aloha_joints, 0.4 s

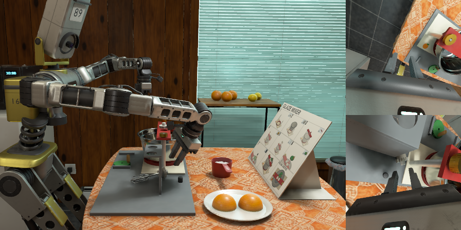R joints 87 21 -101 44 -59 96 -9, 518 -161 848, -41 26 -87, -42 79 44, 30. L joints 119 62 -108 116 -75 91 -114, 383 261 974, 0 0 -100, 24 -97 0, 32. Torso joints 347. Base. Camera 473 -1291 1227, 3 98 -19, 100 -3 1
[2.077, 1.084, -1.885, 2.023, -1.303, 1.593, -1.989, 0.29, 1.518, 0.359, -1.770, 0.767, -1.028, 1.680, -0.162, 0.27, 0.347, 0.000, 0.000, 0.000]

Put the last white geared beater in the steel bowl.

[2.076, 1.081, -1.885, 2.018, -1.302, 1.596, -1.991, 0.29, 1.513, 0.369, -1.772, 0.797, -1.031, 1.661, -0.144, 0.27, 0.347, 0.000, 0.000, 0.000]
